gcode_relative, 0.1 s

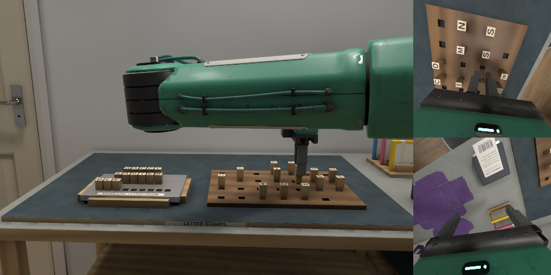R 574 64 246, 0 0 -100, 0 100 0, 110. L 434 443 75, 1 -1 -100, -97 -24 -1, 16. Base. Camera -357 418 320, 93 30 -22, 30 -95 -1

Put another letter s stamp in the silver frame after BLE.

T2 G91 G1 X-6.4 Y17.0 Z10.5 A0.0 B0.0 C0.0 S0.0
